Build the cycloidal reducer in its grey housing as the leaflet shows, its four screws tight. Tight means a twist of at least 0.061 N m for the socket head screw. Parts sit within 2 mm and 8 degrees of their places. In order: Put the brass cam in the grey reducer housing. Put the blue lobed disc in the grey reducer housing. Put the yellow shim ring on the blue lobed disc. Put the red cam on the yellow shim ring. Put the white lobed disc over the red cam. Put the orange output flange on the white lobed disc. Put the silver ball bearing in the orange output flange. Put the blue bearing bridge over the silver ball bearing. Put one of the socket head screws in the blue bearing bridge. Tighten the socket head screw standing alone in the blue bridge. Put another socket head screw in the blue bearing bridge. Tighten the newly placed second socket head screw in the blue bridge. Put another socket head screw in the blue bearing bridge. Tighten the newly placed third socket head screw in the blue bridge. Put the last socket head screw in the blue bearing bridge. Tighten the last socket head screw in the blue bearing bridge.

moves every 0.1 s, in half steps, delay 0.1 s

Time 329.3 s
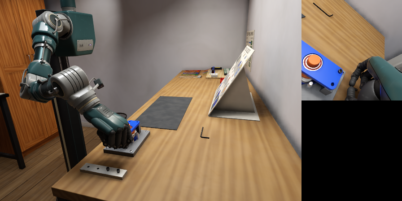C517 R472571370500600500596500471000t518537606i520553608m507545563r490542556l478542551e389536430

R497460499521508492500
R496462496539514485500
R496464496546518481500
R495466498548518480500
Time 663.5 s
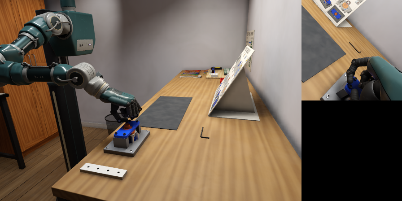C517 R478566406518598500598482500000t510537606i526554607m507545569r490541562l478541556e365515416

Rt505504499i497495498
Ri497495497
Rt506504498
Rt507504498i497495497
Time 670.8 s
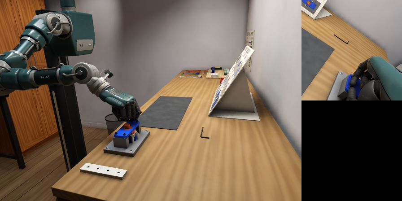C517 R478566406518598500591483463000t516536606i519554608m507546562r490543556l478542551e365523421

R499504503504530500500
R499502503504532500500
R500502504504532500500t504507497
R500502504504530500500
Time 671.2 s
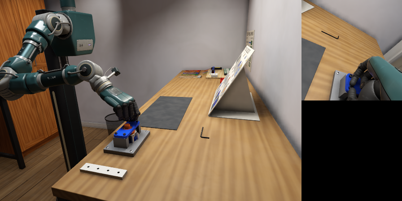C517 R478566406518598500581486442000t515535606i519553608m507546562r490543556l478542551e367530425

R499502503504530500500
R499502503507532501500
R499502503504524500500
R500502504502512499500
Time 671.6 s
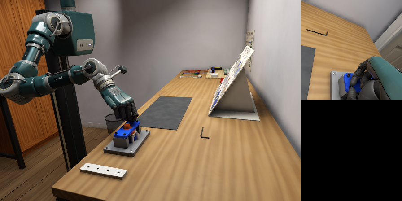C517 R478566405518598500566488426000t516535606i519553607m507546562r490543556l478542551e371536430

R500502504500504500500
hold
Rt504508496i501494497
Rt502504498i500497499e505516515
Rt499500500i500499500
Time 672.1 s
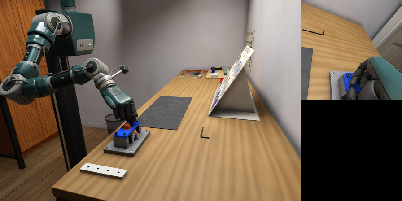C517 R478566405518598500564488424000t516535606i519553607m507546562r490543556l478542551e372537431

Rt500499500i500501500
Rt500498500i500502500
Rt501497500i500503500
Ri500502500
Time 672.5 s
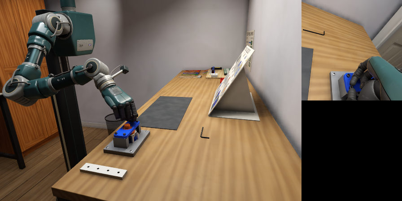C517 R478566406518598500564488424001t515534606i519554607m507546562r490543556l478542551e372539433

hold
R499500503t500498501
hold
Rt500498502
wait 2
R499498503t500496502i500502500
R499494503500498500500t500495502
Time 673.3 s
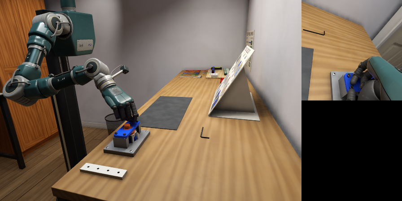C517 R478566406518598500564488424004t516532606i519556607m507546562r490543556l478542551e372539433

R499490503497484499500
R498484501493466499500t500499500i500501500m500500501r500500501l500500501
R498484501491452500500t501503499i499503500m500499505r500499502l501498503
R498488501489444501500t501504499m500499506r500498506l501497504
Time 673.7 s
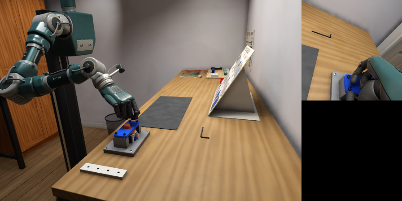C517 R478564406518598500576486436009t516528607i519559607m507545563r490543557l478542552e370536430

R501492502488438499500m499500506r500499504l500499504
R501492502490436498500t501502500m499500506l500500503
R499492503490438498500m500500502r500500502l500500503
R498490501490444498500m500500502
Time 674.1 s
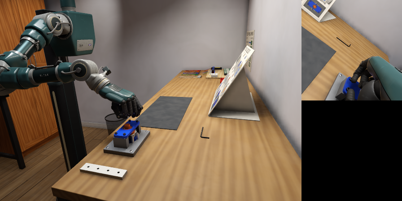C517 R478563406517599500596483478006t517532607i518561608m506544571r490541562l478540556e365523421

R498500501493464499500m500500502r500500502
R501510502r500500502l501500501
R500516504l501500501
R499512503m500499501
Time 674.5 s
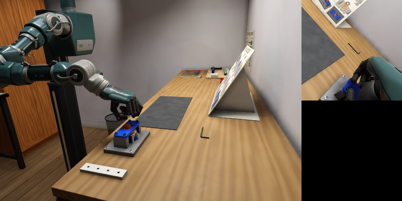C517 R478564406517598499598483499005t517533607i518561608m506544573r490541564l479539558e365517417

R499508503r500499501l500500501
R499506503
Rr500499501
hold
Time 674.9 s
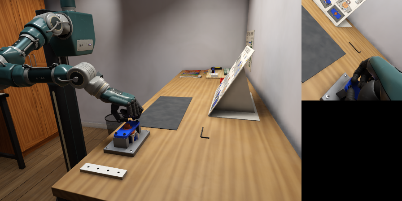C517 R478566406518598499598482499004t517533607i518561608m506543574r490540566l479539560e365518417

hold
R499500503
R497502504502498499500
hold
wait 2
